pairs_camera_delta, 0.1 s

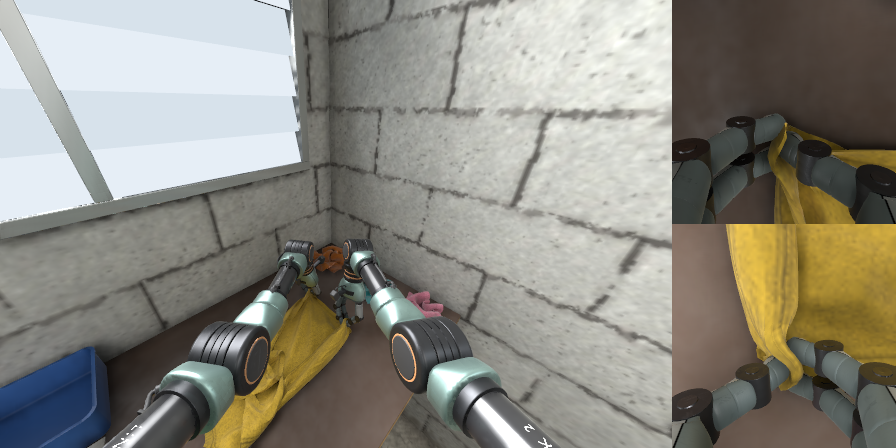R 35 301 690, -11 96 25, -71 -25 65, 0, tips 0 -4 143, 12 9 146, -12 7 146. L -88 242 813, 7 69 72, 71 47 -52, 0, tips 0 4 142, 12 -7 145, -12 -7 144. Base. Head 0 28. Camera 621, 0 -88 -47

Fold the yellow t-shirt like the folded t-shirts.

R: position x=-1 y=+0 z=+1 rotation rx=-0.6 ry=+0.6 rz=-0.6 thumb thumb_x=+0 thumb_y=+11 thumb_z=-6 index index_x=+0 index_y=-13 index_z=-5 middle middle_x=+0 middle_y=-11 middle_z=-5 | L: position x=+0 y=+0 z=+0 thumb thumb_x=+0 thumb_y=-21 thumb_z=-14 index index_x=+0 index_y=+19 index_z=-11 middle middle_x=+0 middle_y=+18 middle_z=-9 | base forward=+0 left=+0 turn_left=+0.0 | head pan=+0.0 tilt=+0.1
